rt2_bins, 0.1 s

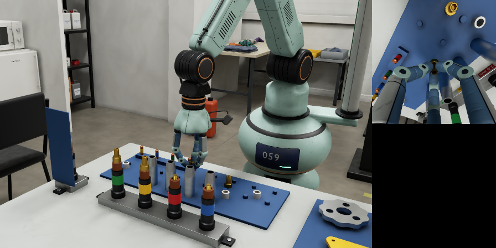R 429 -171 70, 1 0 -100, 100 0 1, 7, tips 0 -10 146, 10 6 146, -11 6 147. Base. Camera 1252 136 469, -88 -35 -32, -37 93 2

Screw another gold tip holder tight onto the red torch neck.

0 131 129 141 128 128 162 255 128 130 128 127 128 127 129 127 127 128 128 128
